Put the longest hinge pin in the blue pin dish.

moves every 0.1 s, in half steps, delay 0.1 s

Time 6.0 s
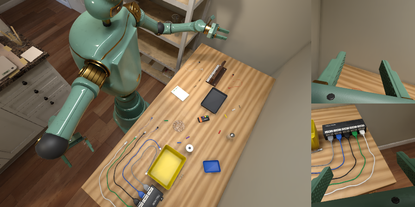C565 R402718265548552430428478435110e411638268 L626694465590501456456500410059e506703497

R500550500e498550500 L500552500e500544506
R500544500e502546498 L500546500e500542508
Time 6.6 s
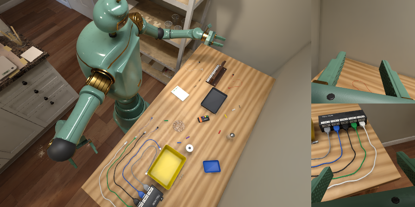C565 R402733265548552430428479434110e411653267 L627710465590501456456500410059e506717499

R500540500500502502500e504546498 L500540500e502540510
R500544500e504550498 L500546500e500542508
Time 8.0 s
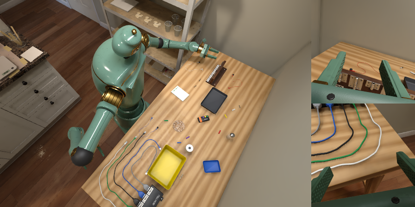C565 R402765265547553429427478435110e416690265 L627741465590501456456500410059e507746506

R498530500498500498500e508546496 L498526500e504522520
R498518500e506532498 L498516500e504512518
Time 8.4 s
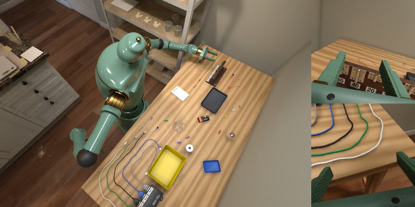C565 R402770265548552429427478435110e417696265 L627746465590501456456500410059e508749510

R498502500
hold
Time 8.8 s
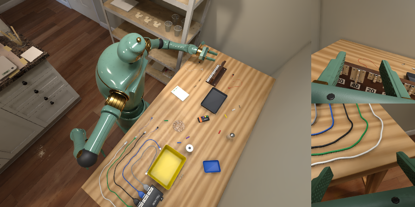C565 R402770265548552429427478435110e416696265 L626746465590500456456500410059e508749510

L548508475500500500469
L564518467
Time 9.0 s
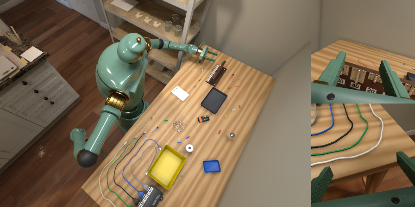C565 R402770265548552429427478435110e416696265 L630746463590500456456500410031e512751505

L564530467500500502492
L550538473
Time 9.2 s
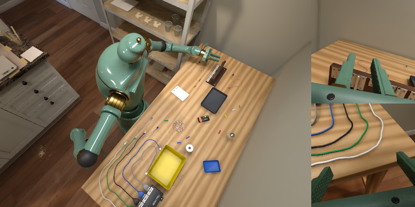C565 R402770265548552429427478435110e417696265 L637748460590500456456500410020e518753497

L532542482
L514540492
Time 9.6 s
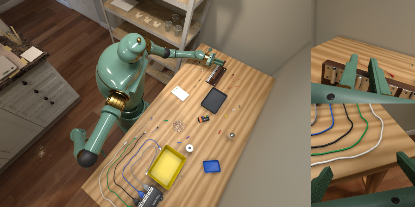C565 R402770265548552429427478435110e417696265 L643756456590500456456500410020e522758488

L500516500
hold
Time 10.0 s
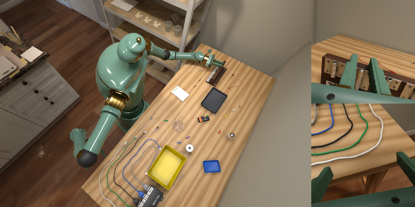C565 R402770265548552429427478435110e416696265 L643758456590500456456500410020e522759486

L500506500500500500480
hold
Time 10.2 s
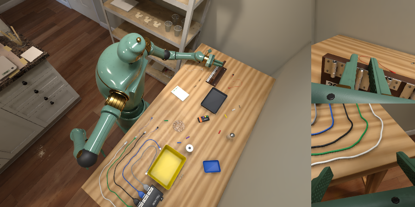C565 R402770265548552429427478435110e416696265 L643758456590499456456500410007e521759486

hold
hold
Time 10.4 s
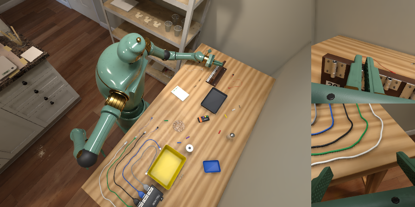C565 R402770265548552429427478435110e417696265 L643758456590499456456500410007e521759485

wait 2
L500502500
L500496500
L498486500
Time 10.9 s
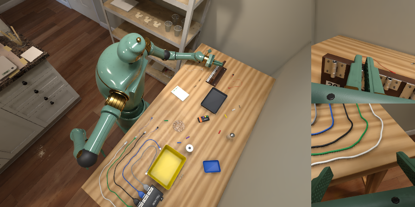C565 R402770265548552429427478435110e417696265 L643758456590500456456500410007e521759486

L498474500
L498464500
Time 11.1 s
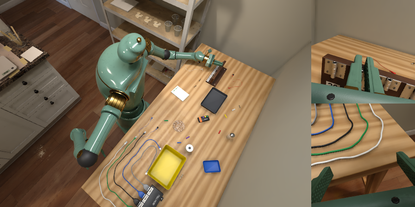C565 R402770265548552429427478435110e417696265 L643757456590500456456500410007e521757488

L500458500
L500452500
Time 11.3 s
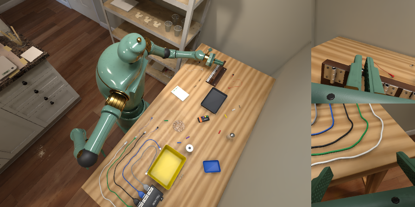C565 R402770265548552429427478435110e417696265 L642753456590500456456500410007e522755491

L498448500500500502500
L498448502504500506500e511448548
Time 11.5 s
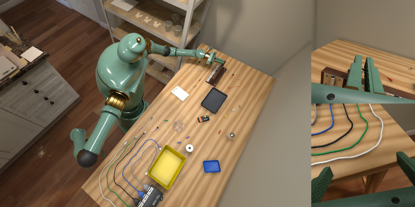C565 R402770265548552429427478435110e417696265 L643748456590500456456500410007e523750496

L496454502506500512500
L496466500508500520500
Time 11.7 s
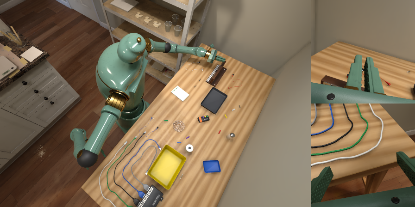C565 R402770265548552429427478435110e417696265 L642743456590504456456500410007e524745500

L498480502512498526500
L498490506514498530500
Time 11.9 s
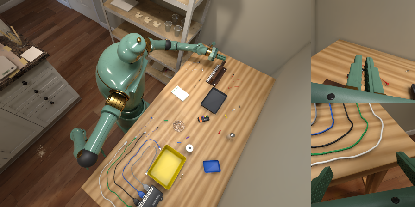C565 R402770265548552429427478435110e417696265 L642740456589512457456500410007e525743501

L498496506514498530500
L498500504516498530500
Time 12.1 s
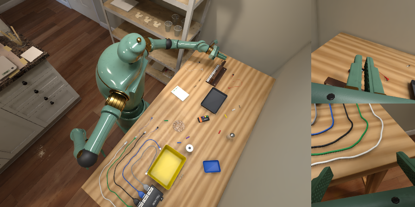C565 R402770265548552429427478435110e417696265 L642739457588524458457499410007e527739502

L496504504516498530500
L494506506514496530500
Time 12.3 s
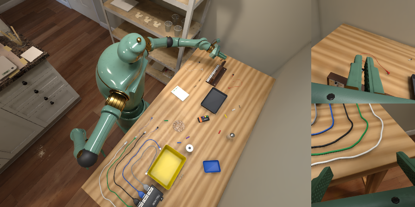C565 R402770265548552429427478435110e417696265 L642739457585536461458500409007e530735503

L494508506514496530500
L490510510512496526500
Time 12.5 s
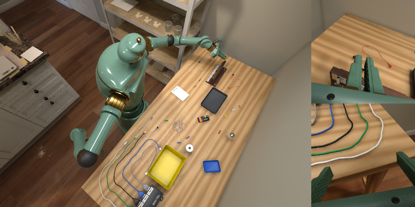C565 R402770265548552429427478435110e417696265 L641740457582544463459500409007e531733503

L486510516508496518500
L488506514504496510500
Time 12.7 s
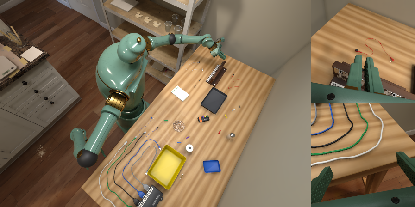C565 R402770265548552429427478435110e417696265 L640741459577555467461500408007e533729503

L494502506
L498500500
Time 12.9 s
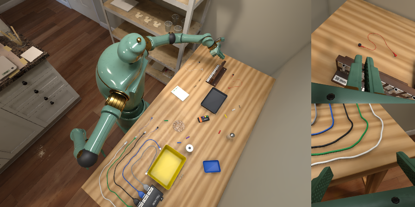C565 R402770265548552429427478435110e417696265 L639742460576557469462500408007e532729503

hold
hold
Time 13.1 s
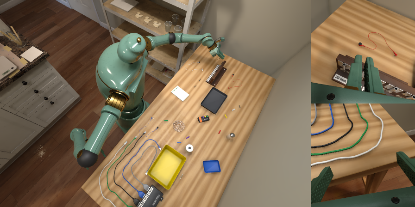C565 R402770265548552429427478435110e417696265 L639742460576557469462500408007e532729503

B500500497
B500499489
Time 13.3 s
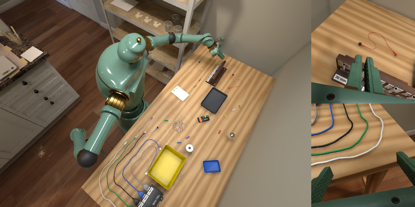C565 R402770265548552429427478435110e416696265 L639742459576557468462500408007e533729503

B500498479
B500497469
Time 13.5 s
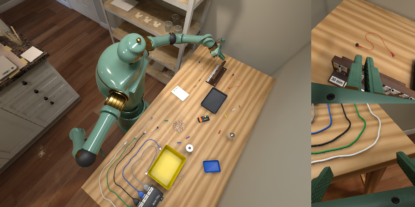C565 R398770266546552427425478437110e412696265 L641742453575557466459500409007e535729500

B499496459
B499496450
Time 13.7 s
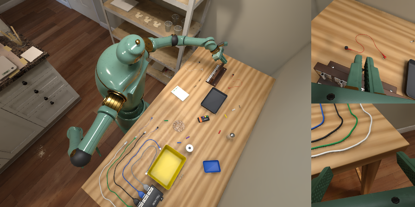C565 R392770267543552426423478440110e409696265 L642742444573557463455500411007e538729497

B499495442
B499495435
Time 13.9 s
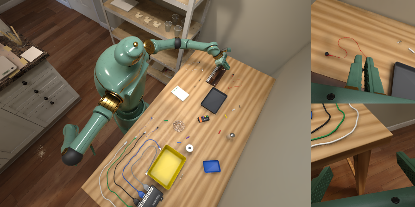C565 R378770271535552422417478449110e392696268 L645742422569557456447500416007e547729483

B499494429
B499493424
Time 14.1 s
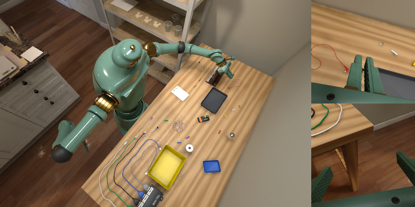C565 R364770277527552419412478457110e378696273 L645742400564557449438500421007e554729470

B499493421
B498493418
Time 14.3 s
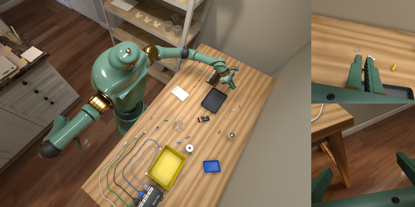C565 R349770284517552416408478468110e362696279 L642742374558557442429500429007e560729455

B498493417
B498493417
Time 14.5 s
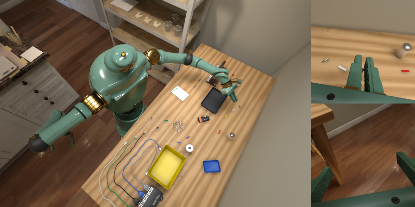C565 R334770295507552415405478479110e346696288 L636742348550557435421500438007e565729438

B499493419
B499494422
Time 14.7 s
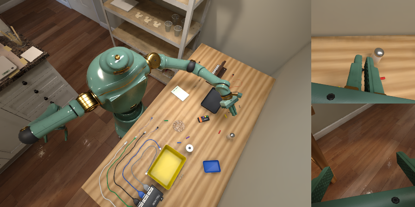C565 R321770307496552414403478491110e332696298 L627742323542557430414500448007e567729421

B499494426
B499494432
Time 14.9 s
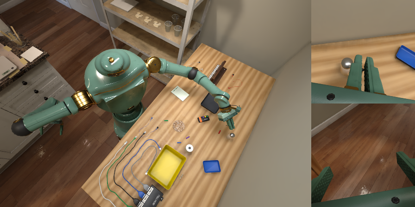C565 R310770319487552415402478502110e321696309 L617742301534557426409500458007e568729405

B499494438
B499495446
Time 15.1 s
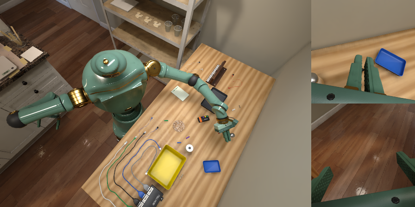C565 R302770330479552417403478511110e312696319 L605742283527557423406500467007e566729392

B499496455
B499497464
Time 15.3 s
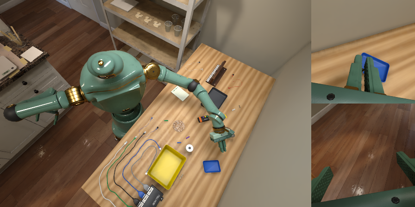C565 R297770338473552419404478518110e306696327 L596742271522557421404500473007e565729382

B500498473
B500499483
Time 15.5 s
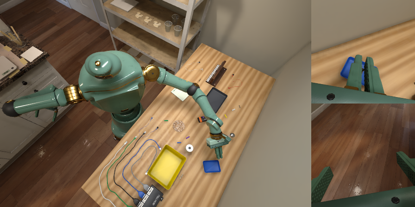C565 R294770344470552420405478522110e302696332 L590742264518557420403500477007e564729376

hold
hold
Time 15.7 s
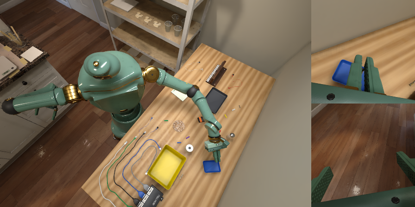C565 R293770346469552420405478523110e301696334 L588742262517557420402500479007e563729374

hold
hold
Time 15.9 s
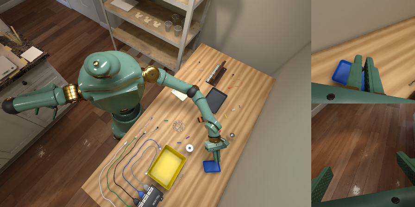C565 R293770346469552420405478523110e301696334 L588742262517557420402500479007e563729374

L500502498
L506522488
L512546474500498500500
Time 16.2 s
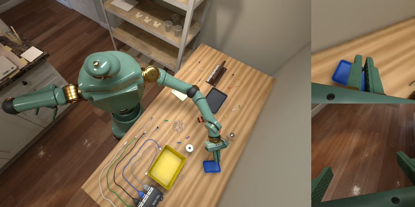C565 R293770346469552420405478523110e301696334 L589743262517557420402500479007e563729373

L514564470
L512574474
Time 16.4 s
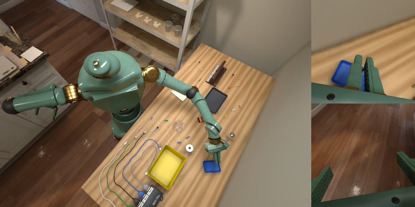C565 R293770346469552420405478523110e301696333 L590748258518557420402499478007e561732370

L510580482500496498500
L508580486
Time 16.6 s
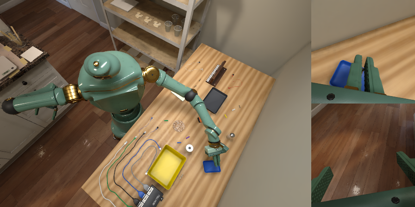C565 R293770345469552420405478523110e301696333 L591754257518557420402499478007e560733369

L504570492
L502558496
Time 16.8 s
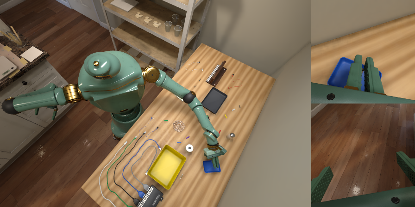C565 R293770346469552420405478523110e301696333 L592765255519557420403500476007e556738366

L502540494
L502532490
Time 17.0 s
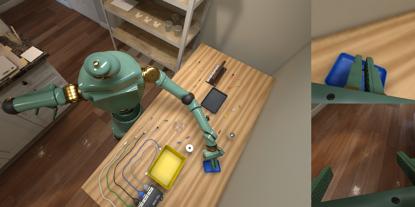C565 R293770346469552420405478523110e301696333 L593771254519557420403500476007e555740365

L502524486
L504520486
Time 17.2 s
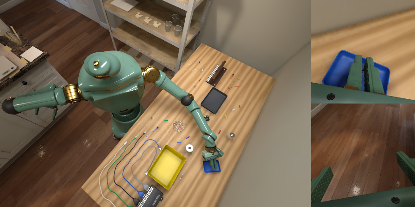C565 R293770346469552420405478523110e301696333 L593774253519557420403500476007e554740363

L502520490
L502520492
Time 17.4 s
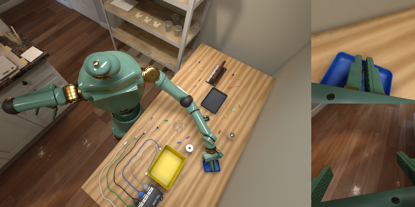C565 R293770346469552420405478523110e301696333 L593776251519557420403500476007e552740360

L500514496
hold
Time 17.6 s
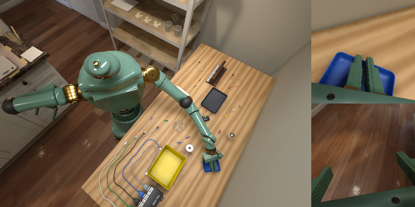C565 R293770346469552420405478523110e301696333 L593778250519557420403500476007e552741359

hold
L502502502500500500512
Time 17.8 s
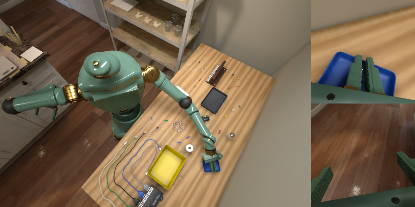C565 R293770346469552420405478523110e301696333 L593778250520557420403500476007e552741359

hold
hold
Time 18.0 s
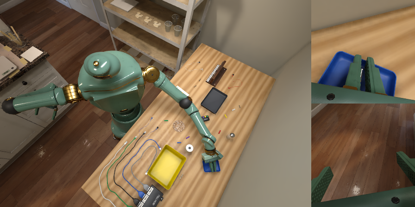C565 R293770346469552420405478523110e301696333 L593778251519557420403500476019e552741359

hold
L500490502500498500503
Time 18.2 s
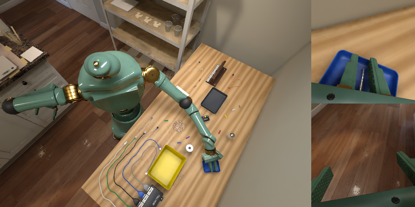C565 R293770346469552420405478523110e301696333 L593778251519557420403500476019e552741359

L498474504
L496454512500500500518
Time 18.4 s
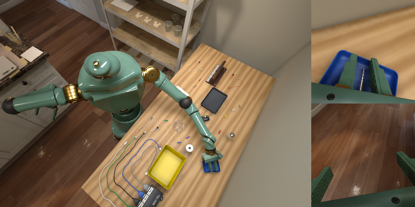C565 R293770345469552420405478523110e301696333 L593777251520557420403500476022e553740360

L494432524
L492416538500500500525
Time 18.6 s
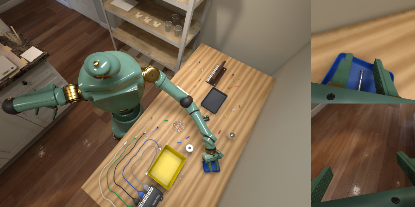C565 R293770345469552420405478523110e301696333 L593771252520557420403500476040e555739364

L487408552
L487414554500502502515
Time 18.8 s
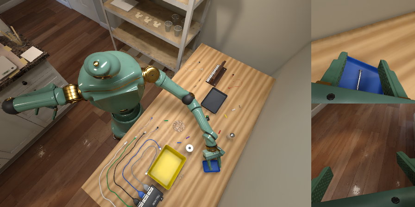C565 R293770345469552420405478523110e301696333 L592762257521557420403500475065e559736371

L487430546
L492452530
